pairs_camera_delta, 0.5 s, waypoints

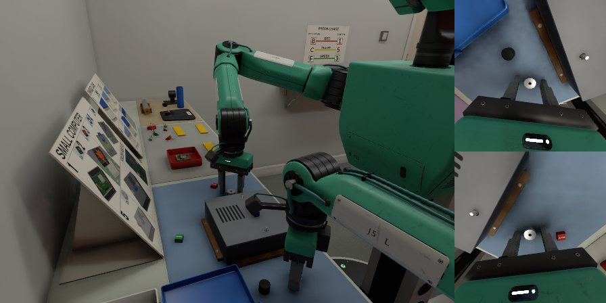R 11 115 776, -1 92 40, -92 -17 37, 44. L 132 232 512, -2 92 40, 35 -37 86, 44. Base. Camera 430, 1 -92 -40

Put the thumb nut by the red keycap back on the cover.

R: position x=+0 y=-9 z=-5 rotation rx=+0.0 ry=+0.0 rz=-0.1 grip=-44 | L: position x=-1 y=-9 z=-5 grip=-44 | base forward=+0 left=+0 turn_left=+0.0
